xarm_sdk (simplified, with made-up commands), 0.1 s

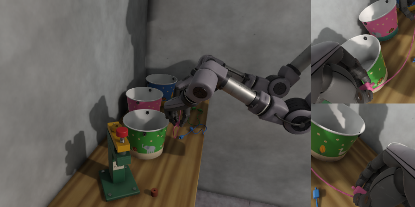R 643 -141 145, -2 12 -99, 96 27 2, 8, tips 15 35 124, 22 59 125, 5 57 125, -12 42 56, -28 39 51. L 644 133 190, -5 -13 -99, -80 59 -4, 9, tips 15 -35 124, 21 -58 126, 5 -59 125, -12 -43 56, -28 -40 51. Base. Camera 619 948 627, 13 -90 -41, -99 -16 4
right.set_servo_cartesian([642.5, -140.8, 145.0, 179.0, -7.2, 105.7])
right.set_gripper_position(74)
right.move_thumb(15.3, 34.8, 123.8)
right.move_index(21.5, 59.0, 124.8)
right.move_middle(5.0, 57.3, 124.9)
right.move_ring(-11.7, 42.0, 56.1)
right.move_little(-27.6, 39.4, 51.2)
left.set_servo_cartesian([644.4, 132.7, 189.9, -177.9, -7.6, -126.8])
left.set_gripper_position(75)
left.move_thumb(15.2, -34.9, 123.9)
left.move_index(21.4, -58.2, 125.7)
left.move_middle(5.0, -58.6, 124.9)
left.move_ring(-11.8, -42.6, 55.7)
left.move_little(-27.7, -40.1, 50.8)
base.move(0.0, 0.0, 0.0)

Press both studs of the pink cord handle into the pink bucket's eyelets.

right.set_servo_cartesian([642.6, -140.9, 144.9, 179.0, -7.1, 105.7])
right.set_gripper_position(0)
right.move_thumb(17.8, 56.3, 115.2)
right.move_index(20.5, 48.2, 120.5)
right.move_middle(5.0, 46.5, 119.5)
right.move_ring(-11.5, 41.7, 56.7)
right.move_little(-27.3, 39.1, 51.6)
left.set_servo_cartesian([644.5, 132.7, 189.9, -178.0, -7.6, -126.9])
left.set_gripper_position(0)
left.move_thumb(17.4, -55.1, 116.0)
left.move_index(20.4, -44.8, 120.8)
left.move_middle(5.0, -48.7, 120.0)
left.move_ring(-11.6, -42.6, 55.6)
left.move_little(-27.5, -40.2, 50.7)
base.move(0.1, -0.2, 0.0)
